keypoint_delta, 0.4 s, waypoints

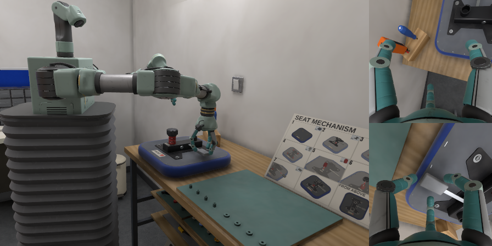R 99 377 1079, -2 100 1, -57 -2 82, 62, tips 0 -39 147, 34 19 146, -34 19 146. L -16 213 1456, 54 81 -23, -37 -1 -93, 142, tips 0 82 147, 71 -41 147, -71 -41 147. Base. Camera 479, 1 24 97, 100 -3 0

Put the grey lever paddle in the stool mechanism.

R452424478547496493513500537t500486500i512507500m488507500 L500500500 B500500500
